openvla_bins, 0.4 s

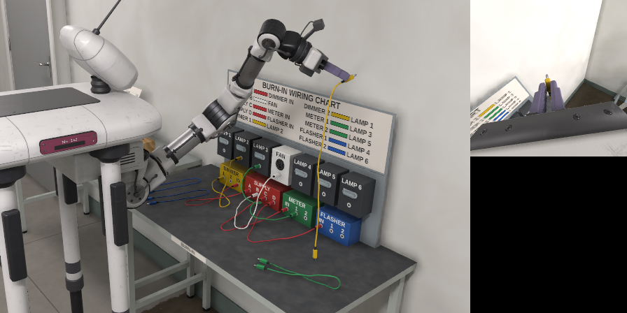R 292 -219 1407, 88 44 19, 2 35 -94, 10. Camera 922, 4 -93 -35

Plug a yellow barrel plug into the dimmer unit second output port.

128 128 128 128 128 128 0
